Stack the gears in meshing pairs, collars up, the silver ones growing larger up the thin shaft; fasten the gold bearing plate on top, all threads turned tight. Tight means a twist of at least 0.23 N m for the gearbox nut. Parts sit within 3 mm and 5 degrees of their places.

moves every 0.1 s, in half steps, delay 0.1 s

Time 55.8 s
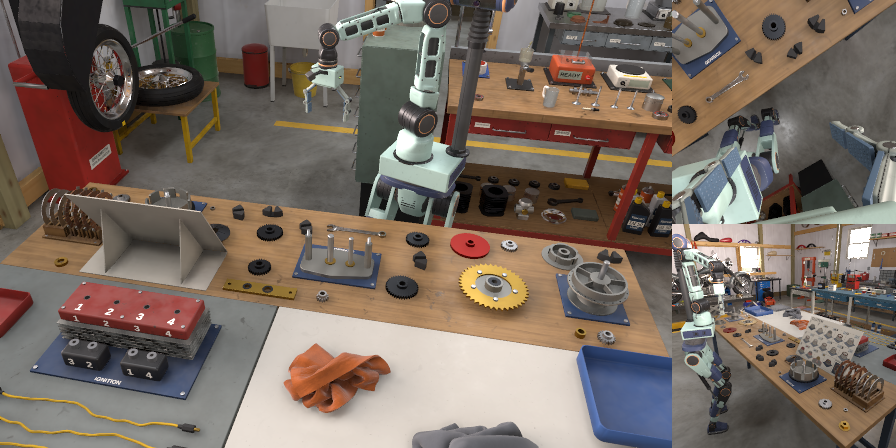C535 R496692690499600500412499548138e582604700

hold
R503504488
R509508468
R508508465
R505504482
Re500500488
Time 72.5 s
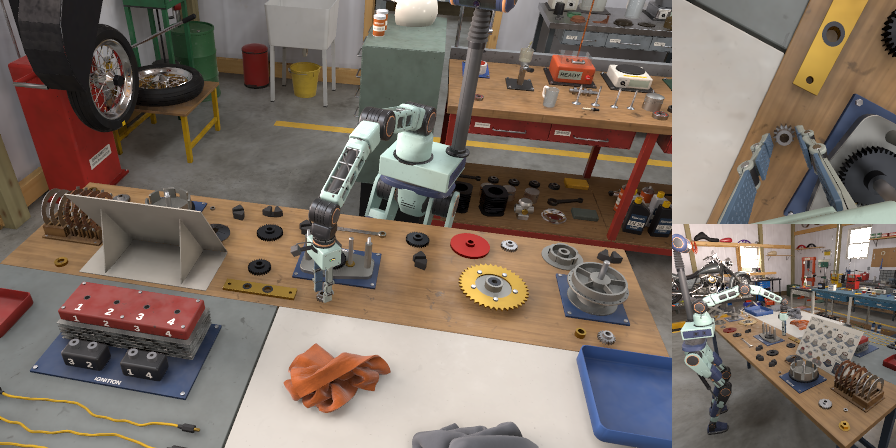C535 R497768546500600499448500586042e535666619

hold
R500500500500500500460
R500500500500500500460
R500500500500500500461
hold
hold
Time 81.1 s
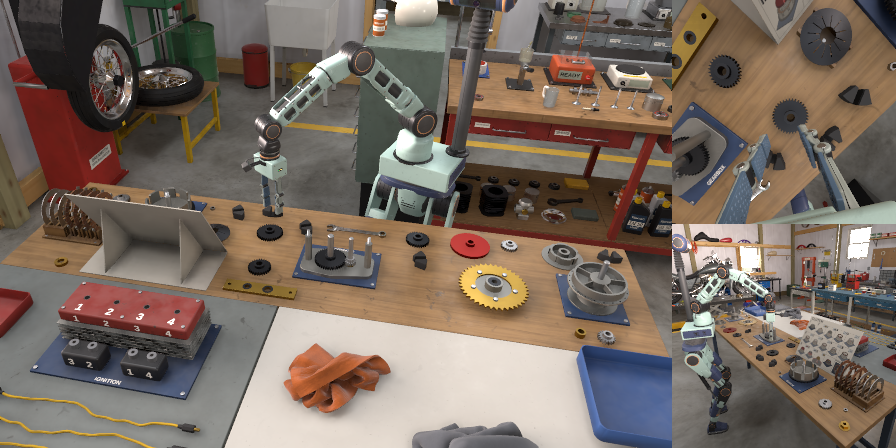C535 R451748625500600500428500569050e517634664

R492552505
R500526500
R501508498
hold
R500500500
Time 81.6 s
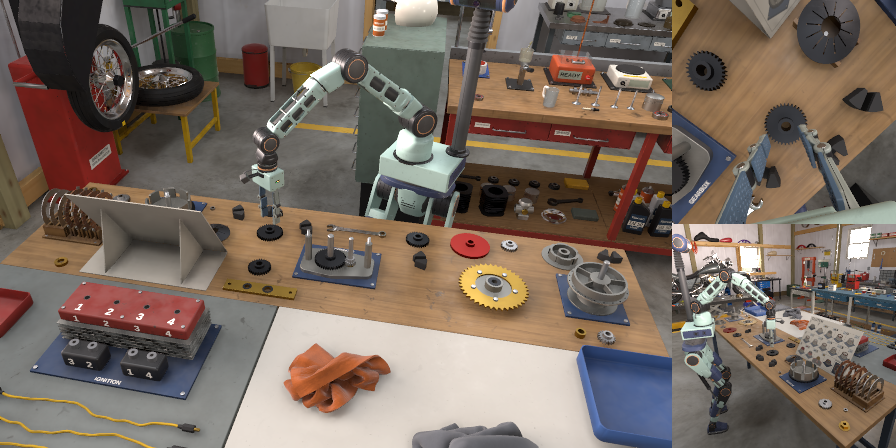C535 R450755626500600500428500569050e514637663

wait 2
R496518502
R493538503
R493550503
R497546501
R500536500500500500500
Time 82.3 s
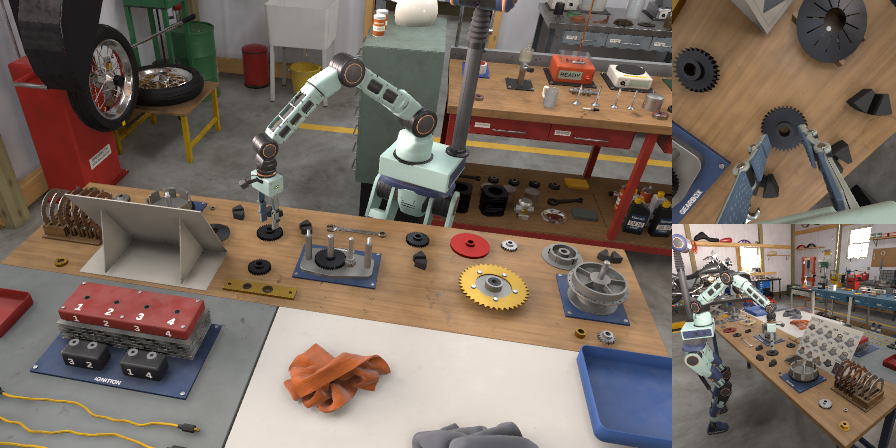C535 R449763626500600500428500570050e511642662

R500524500
R498510499
hold
hold
hold
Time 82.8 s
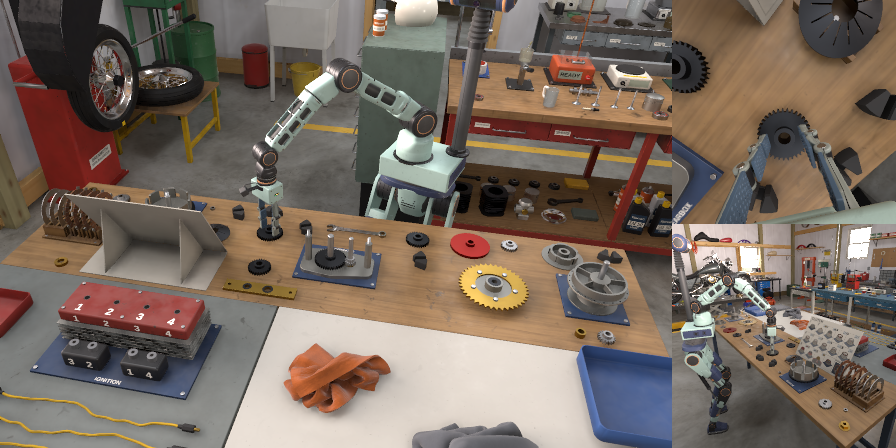C535 R449768626500600500428500570050e509644661

R500500500500500500460
R500500500500500500460
R500500500500500500460
R500500500500500500462
hold
hold
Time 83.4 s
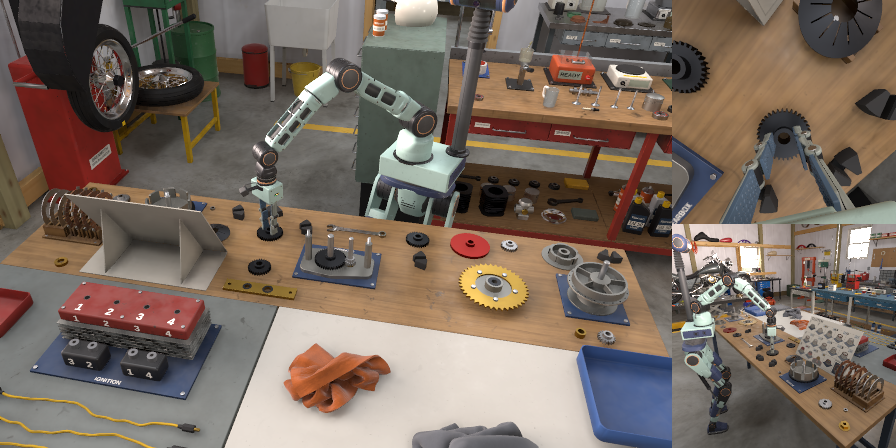C535 R449768626500600500428500570032e509644661

R500490500
R500470500
R501440498
R505414496500502500500
R511400490500506500500
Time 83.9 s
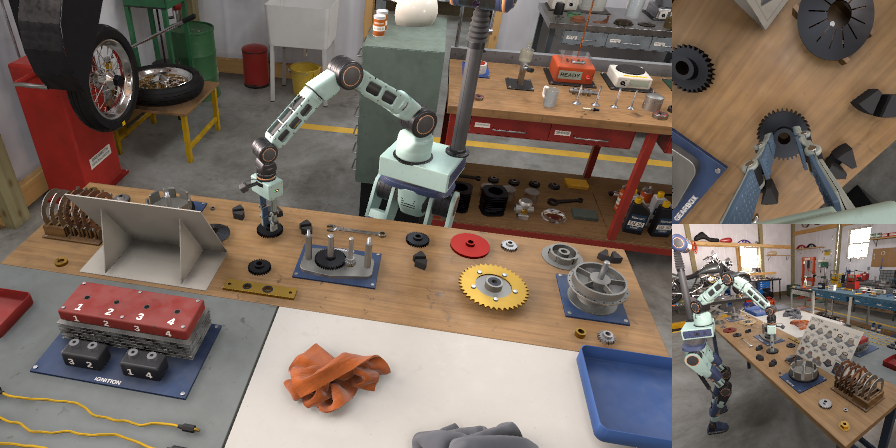C535 R449759626500600500428500570032e513639663

R519400481500508500500
R534406474500508500500
R546418466500508500500
R557430456500510500500
R567446448500510500500
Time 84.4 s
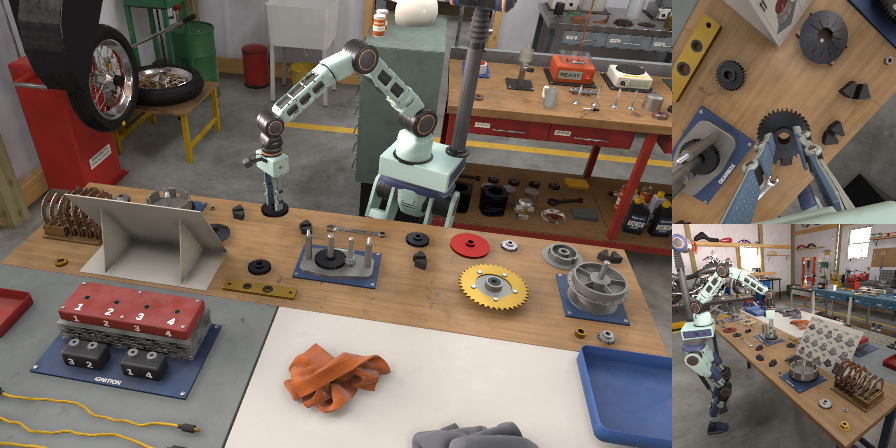C535 R457735619500600500434500575032e526627663

R572460444498508499500
R574470441498508499500
R575480439500510500500
R578488439500510500500
R579494437500508500500
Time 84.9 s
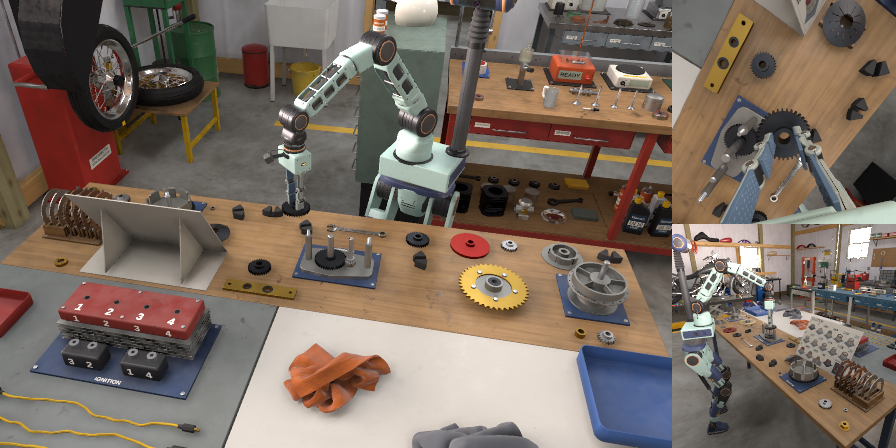C535 R476727605500600500440500580032e535622659

R580496440501508498500
R577500440500508500500
R574506441498506499500
R562514452498504499500e510504480
R540524468
